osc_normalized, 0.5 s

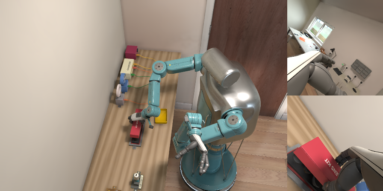R 553 -92 98, -2 -23 -97, 94 -33 6, 52, tips 15 13 124, 21 80 125, 3 80 125. L 394 483 561, 73 66 -16, 66 -75 -4, 96, tips 15 12 123, 21 -106 124, 4 -106 125. Base. Camera 634 1013 1691, -8 -64 -77, -98 17 -4

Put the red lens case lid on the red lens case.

[0.012, 0.057, -0.110, -0.034, 0.031, -0.001, 0.23, 0.000, 0.000, 0.000, 0.000, 0.000, 0.000, 0.000, 0.000, 0.000, 0.000, 0.000, 0.000, 0.000, 0.000, 0.000, -1.00, 0.000, 0.000, 0.000, 0.000, 0.000, 0.000, 0.000, 0.000, 0.000, 0.000, 0.000, 0.000]
